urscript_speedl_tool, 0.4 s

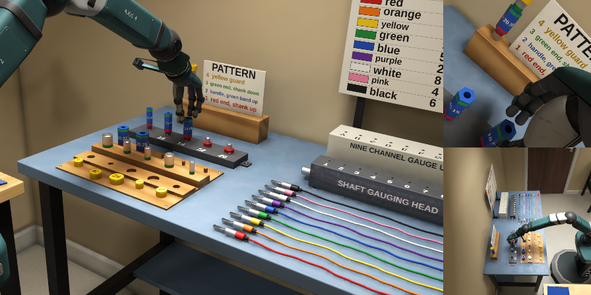R -67 415 1225, 1 100 5, 54 -4 84, 31, tips 15 24 124, 24 70 126, 7 70 125. Base. Camera 505, 2 38 92, 100 -5 0

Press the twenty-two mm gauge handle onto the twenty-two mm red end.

speedl(in_tool([0.100, -0.076, -0.090, 0.03, -0.02, -0.19]), a=5)
rq_move(173)
set_thumb([0.000, 0.000, 0.000])
set_index([0.000, 0.000, 0.000])
set_middle([0.000, 0.000, 0.000])
set_base([0.000, 0.000, 0.000])
